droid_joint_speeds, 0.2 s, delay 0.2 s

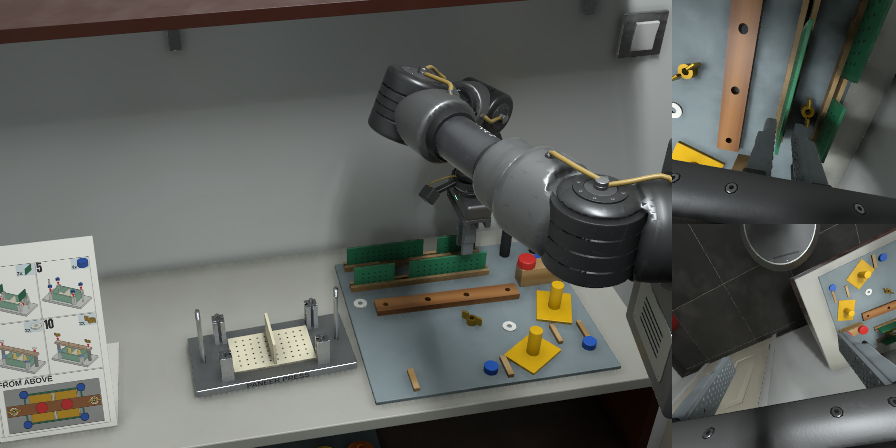R joints 156 5 -126 119 -33 46 -154, 382 -62 450, 0 0 -100, 0 100 0, 110. L joints 88 33 -113 78 -66 3 58, 577 316 83, 0 0 -100, 98 20 0, 18. Torso joints 843. Base. Camera -712 527 1066, 81 2 -59, 1 -100 -1

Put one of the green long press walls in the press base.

[0.00, -0.01, 0.01, -0.01, 0.00, 0.00, 0.01, 0.00, -0.01, 0.07, -0.01, -0.03, 0.02, 0.01, -0.10, 0.84, 0.000, 0.000, 0.000, 0.00]
